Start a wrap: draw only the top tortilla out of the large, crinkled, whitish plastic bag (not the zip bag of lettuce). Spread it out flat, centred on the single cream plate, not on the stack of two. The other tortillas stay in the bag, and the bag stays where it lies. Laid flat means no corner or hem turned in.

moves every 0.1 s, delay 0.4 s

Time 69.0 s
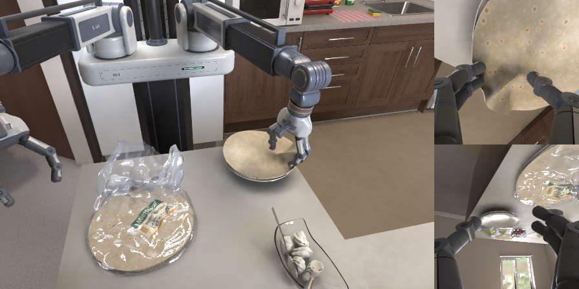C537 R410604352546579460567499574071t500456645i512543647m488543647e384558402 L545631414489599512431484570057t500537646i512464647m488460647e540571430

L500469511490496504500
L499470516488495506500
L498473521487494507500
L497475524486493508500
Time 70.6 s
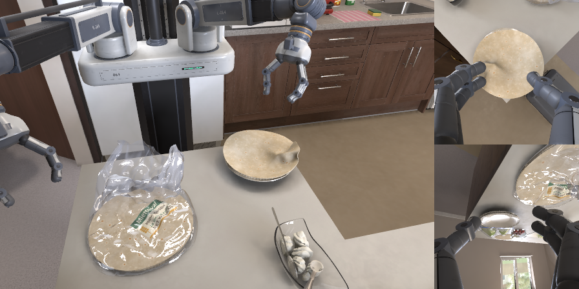C537 R410604353546579460567499574071t500456645i512543647m488543647e384558402 L541596437469583453416500555056t500537646i512464647m488463647e543551482

hold
L501507505503498499500
L501514510506495497500
L501522516509493495500
L502527521512492494500
L503531523514490493500
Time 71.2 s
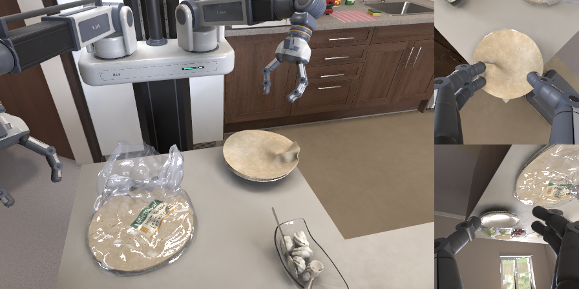C537 R410604353546579460567499574071t500456645i512543647m488543647e384558402 L541596437469583453416500555056t500537646i512464647m488463647e543551483

L503533524514490492500
L502535524514490492500
L502537523514490493500
L503539517511491495500
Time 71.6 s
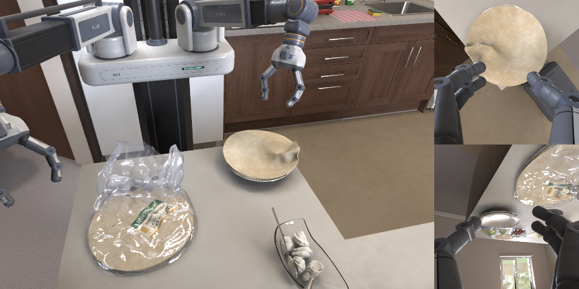C537 R410604353546579460567499574071t500456645i512543647m488543647e384558402 L542605444479590463411498546056t500537646i512464647m488463647e539554484

L502540512509493496500
L502540508507494497500
L501537504505495498500
L499528499503496499500
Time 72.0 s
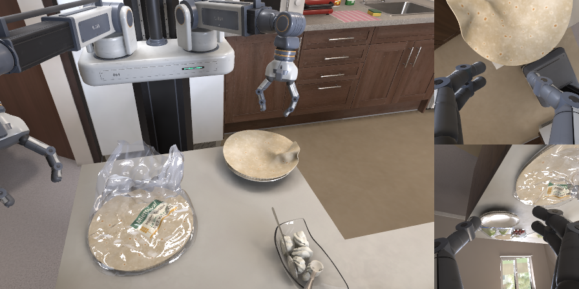C537 R410604353546579460567499574071t500456645i512543647m488543647e384558402 L543619453492597479406499533056t500537646i512464647m488463647e533562485

L497518494
L495508490
L495503488
L494501488
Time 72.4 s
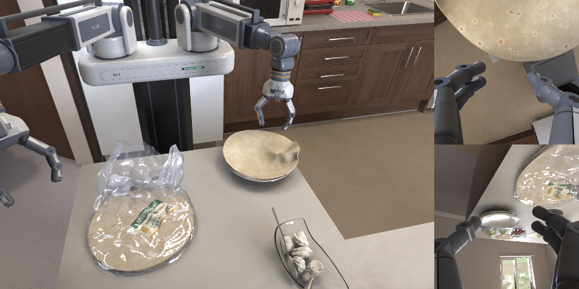C537 R410604353546579460567499574071t500456645i512543647m488543647e384558402 L544635456497599487403500525056t500537646i512464647m488463647e531573484

L494501487
L494501488
L495502489
L496501493
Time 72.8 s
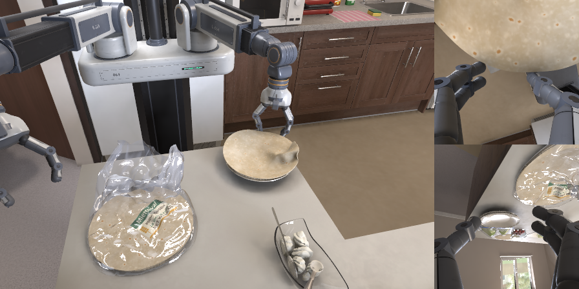C537 R410604353546579460567499574071t500456645i512543647m488543647e384558402 L542638452497599488403500524056t500537646i512464647m488463647e530576480

hold
hold
hold
L503498507
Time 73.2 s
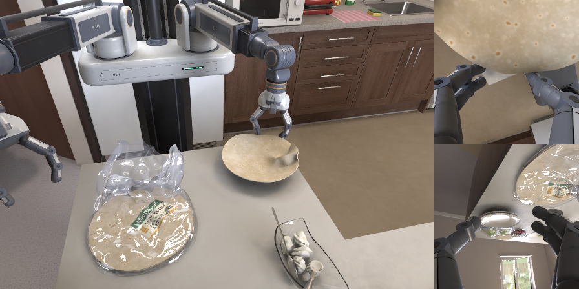C537 R410604353546579460567499574071t500456645i512543647m488543647e384558402 L540638447497599488403500524056t500537646i512464647m488463647e528576476

L506493513
L506484513499501500500
L504474508497502501500
L502465502495504502500
L501460499493506503500
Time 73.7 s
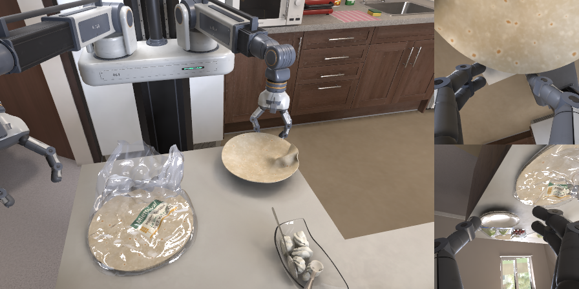C537 R410604352546579460567499574071t500456645i512543647m488543647e384558402 L540637447497599488403500524056t500537646i512464647m488463647e528576476

L501458494490507504500
L503459492488508505500
L504462489487509506500
L505465488486509506500
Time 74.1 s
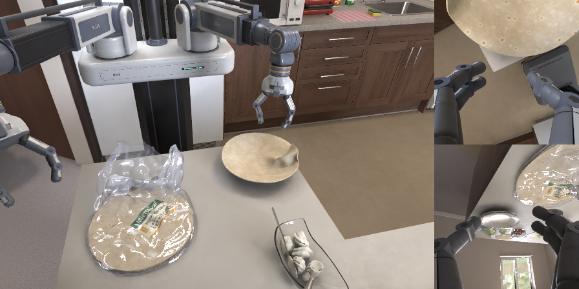C537 R410604353546579460567499574071t500456645i512543647m488543647e384558402 L542625451495598483404500528056t500537646i512464647m488463647e530569481

L505467488486508506500
L504469490487507506500
L503476492490506505500
L502483494493505504500
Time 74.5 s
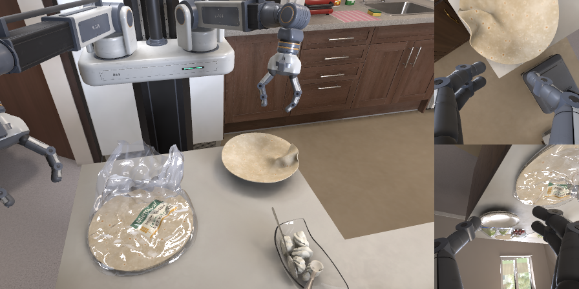C537 R410604353546579460567499574071t500456645i512543647m488543647e384558402 L543609447485594468408499539056t500537646i512464647m488463647e535557484

L501492497496502502500
hold
hold
hold
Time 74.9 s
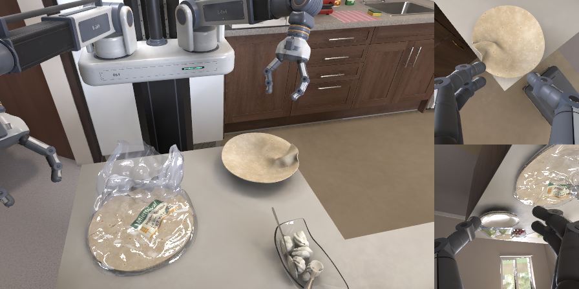C537 R410604353546579460567499574071t500456645i512543647m488543647e384558402 L544597442476586455412500548056t500537646i512464647m488463647e542551487

R510506501500501500500
R520512502501502500500
R534519503502503500500
R542523502502503500500
R548527503503503500500
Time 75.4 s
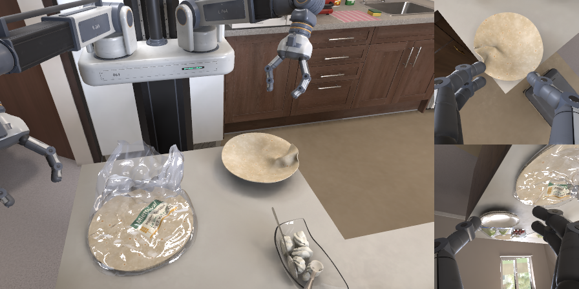C537 R410604353546579460567499574071t500456645i512543647m488543647e384558402 L545595442474585454413500548056t500537646i512464647m488463647e543550487

R549528503503504499500
R549528503503504499500
R548528503502504499500
R543527503502503500500
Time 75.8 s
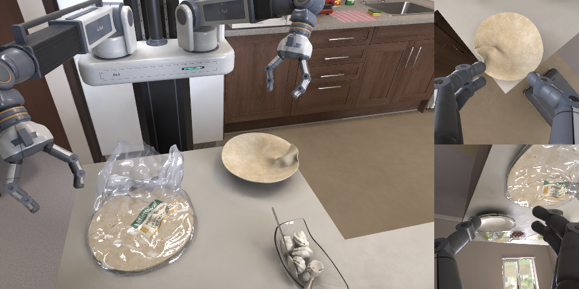C537 R422611353544580460570497571071t500456645i512543647m488543647e394563403 L545596442474585454413500548056t500537646i512464647m488463647e543550487

R536527502502502500500
R527526501
R521527500500501499500
R515524500
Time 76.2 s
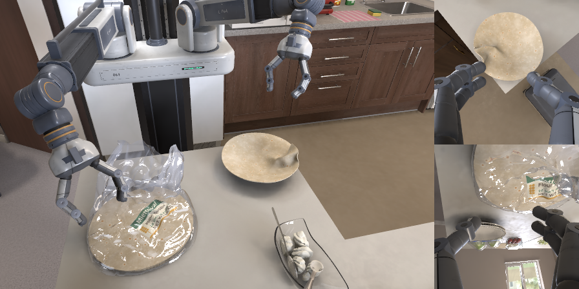C537 R441622355543581461574494567071t500456645i512543647m488543647e412572404 L545596442474585454413500548056t500537646i512464647m488463647e543550487

R512521501
R507512501
hold
R500501500
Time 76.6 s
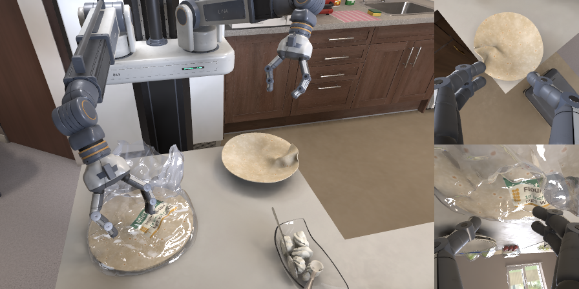C537 R453633355542582461575493566071t500456645i512543647m488543647e422581404 L545596442474585454413500548056t500537646i512464647m488463647e543550487

hold
Ri500501500
hold
R500503500
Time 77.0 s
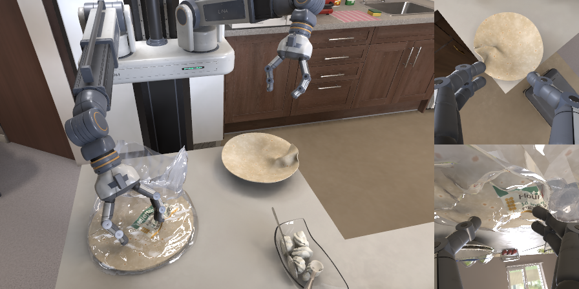C537 R457638356542582461575492565070t500456645i512543647m488543647e425585404 L545596442474585454413500548056t500537646i512464647m488463647e543550487

R500505500
R500506500
R500506501
R500506501
R500507501
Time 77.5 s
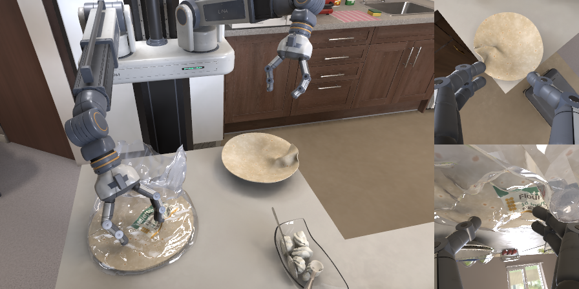C537 R457638356542582461575492565070t500456645i512543647m488543647e425586404 L545596442474585454413500548056t500537646i512464647m488463647e543550487

R499507500
R499507500
R500501500
hold
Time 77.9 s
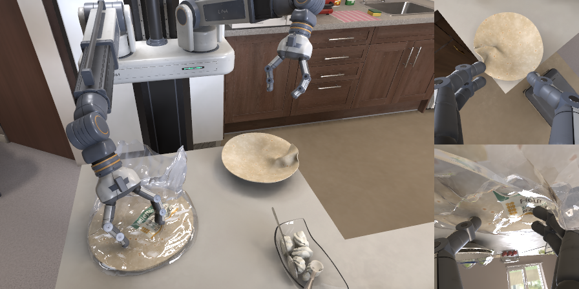C537 R457640356542582461575492565071t500456645i512543647m488543647e425587404 L545596442474585454413500548056t500537646i512464647m488463647e543550487

R500501500
Ri500499500
hold
hold
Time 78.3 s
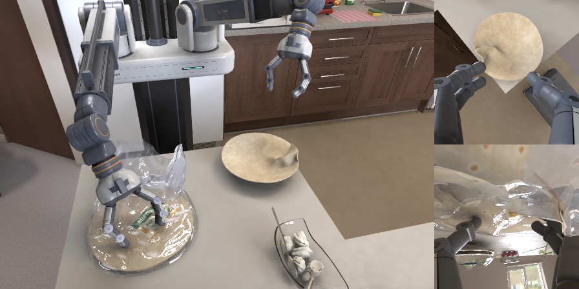C537 R457641356543582461575492565071t500456645i512544646m488543647e425588404 L545596442474585454413500548056t500537646i512464647m488463647e543550487

R500502501
R500503500
R500504498
R499504496
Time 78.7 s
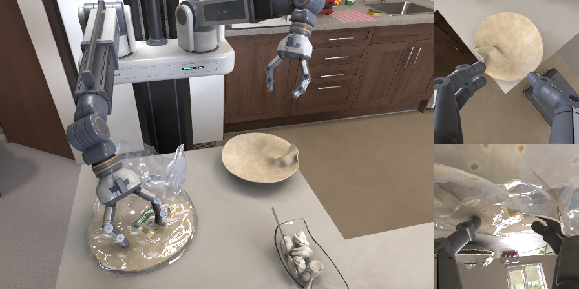C537 R457641356542582461575492565071t500456645i512544646m488543647e425588404 L545596442474585454413500548056t500537646i512464647m488463647e543550487

R499504492i500498501
R500504489
R500504487
R500504486
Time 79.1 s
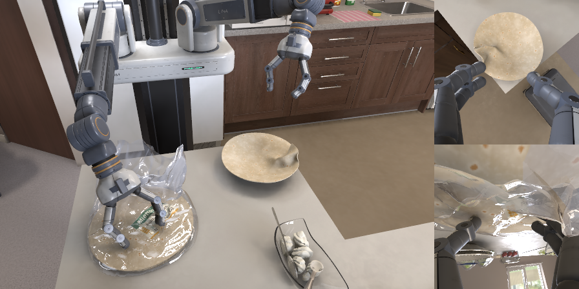C537 R457641355542582461575492565071t500456645i512544646m488543647e425588403 L545595442474585454413500548056t500537646i512464647m488463647e543550487

R499504486i500497500
R499504487t500498500i500496500
R499504489
R500504492
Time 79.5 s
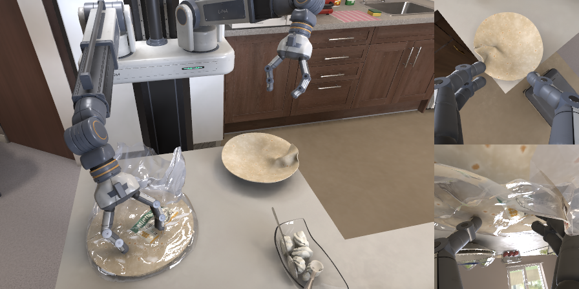C537 R457641352543582461575492565070t500457645i512544647m488543647e425588400 L545596442474585454413500548056t500537646i512464647m488463647e543550487

R500504495t500499501
hold
hold
Rt500499500i500496500
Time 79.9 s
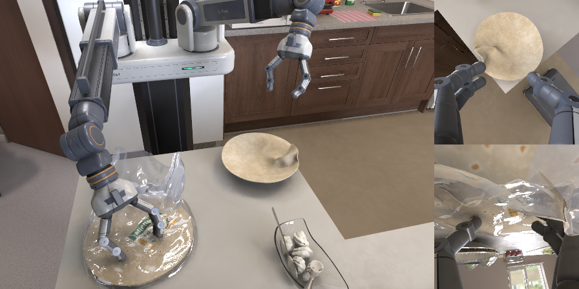C537 R457641347543582461575492565070t500456645i512544647m488543647e425588395 L545596442474585454413500548056t500537646i512464647m488463647e543550487

hold
hold
Ri500496501
hold
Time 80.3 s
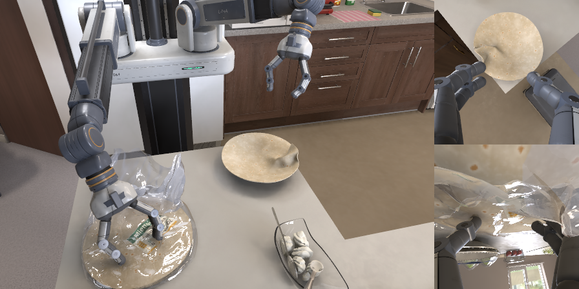C537 R457641346543582461575492565070t500456646i512543646m488543647e425588394 L545596442474585454413500548056t500537646i512464647m488463647e543550487

R499502499
R499494500
R498484500
R497472501i500498500
R495465503t500501500i500502499
R490465505500502500500
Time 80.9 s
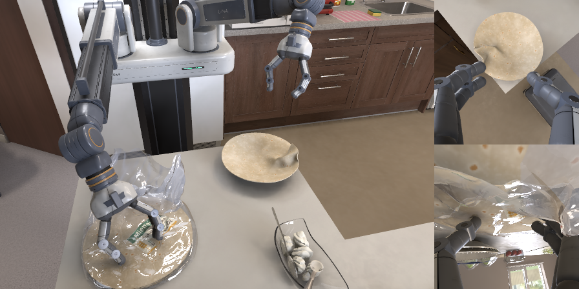C537 R457641346543582461575492565071t500456646i512543647m488543647e425588394 L545596442474585454413500548056t500537646i512464647m488463647e543550487

R482467507500504500500
R472469510500506500500i500502500
R464470513500507500500i500501500
R459472514500508500500
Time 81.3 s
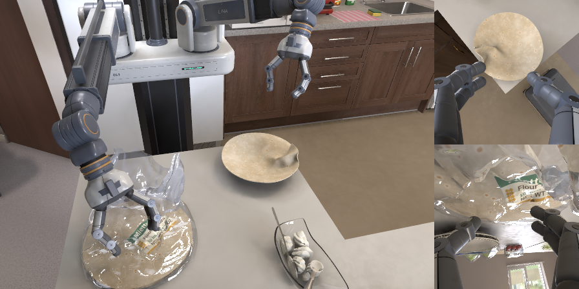C537 R456632346542582461575492565069t500455646i512540647m488543647e424580395 L545596442474585454413500548056t500537646i512464647m488463647e543550487

R458473514500509500500
R457475514500509500500
R457474514500509500500
R459476513501509500500
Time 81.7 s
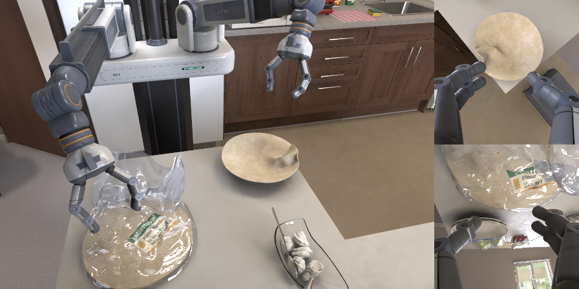C537 R446618350539582458580492560070t500456646i512543647m488543647e417569400 L545596442474585454413500548056t500537646i512464647m488463647e543550487

R463478512500508500500
R471483509500506500500
R480488507500504500500
R490494503
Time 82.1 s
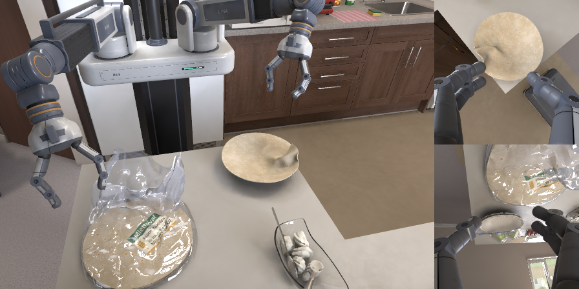C537 R428607355534582453587492549070t500456646i512543647m488543647e405560408 L545596442474585454413500548056t500537646i512464647m488463647e543550487

R497499502
hold
hold
R500501500
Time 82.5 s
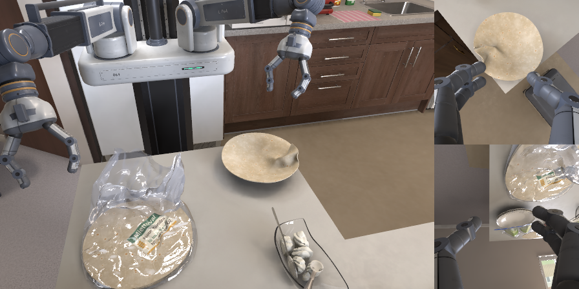C537 R416600358530582451591492541070t500456646i512543647m488543647e397553413 L545596442474585454413500548056t500537646i512464647m488463647e543550487

hold
hold
hold
hold
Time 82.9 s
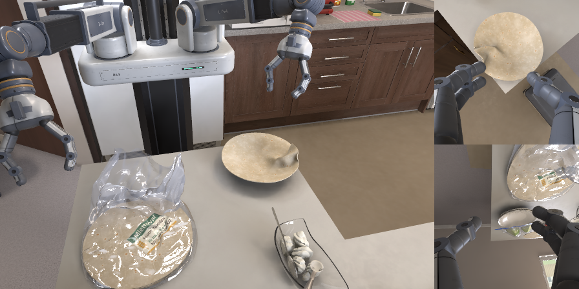C537 R415599359529582451591492541070t500456646i512543647m488543647e397553414 L545596442474585454413500548056t500537646i512464647m488463647e543550487

hold
hold
hold
hold
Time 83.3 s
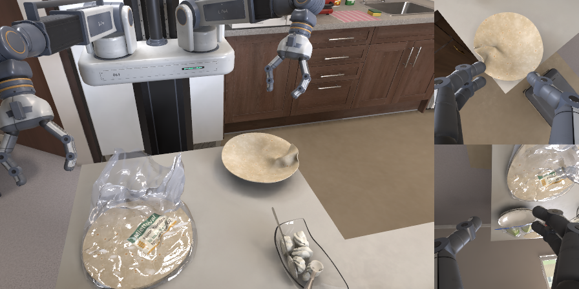C537 R415599358529582451591492541070t500456646i512543647m488543647e397553414 L545596442474585454413500548056t500537646i512464647m488463647e543550487

done
